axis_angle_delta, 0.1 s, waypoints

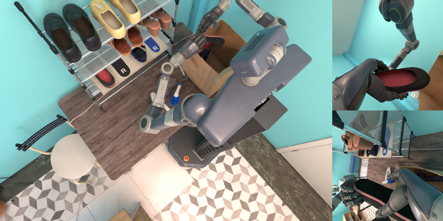R 412 -224 494, -57 80 -19, 64 30 -71, 96, tips 15 -13 123, 21 104 125, 4 106 126, -13 107 122, -28 105 102. L 373 -126 505, 30 -88 -37, 35 46 -81, 67, tips 15 -5 125, 21 -86 125, 4 -87 125, -12 -86 121, -27 -84 109. Base. Camera -4 494 1467, 20 -23 -95, -65 -76 5

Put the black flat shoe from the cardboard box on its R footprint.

right position: 0.0 -0.1 0.0; rotation: -0.29 0.32 0.90 0.1; thumb: 0.0 0.0 0.1; index: 0.0 0.1 0.0; middle: 0.0 0.0 0.0; ring: 0.0 -0.1 0.0; little: 0.0 0.0 0.0
left position: -0.1 0.1 0.0; rotation: -0.43 -0.12 -0.89 0.5; gripper: 5.2; thumb: 0.2 -4.9 -1.2; index: 0.0 2.7 -0.4; middle: 0.0 1.3 -0.2; ring: 0.0 0.8 -0.1; little: 0.0 0.0 0.0
base: 0.0 -0.1 0.0
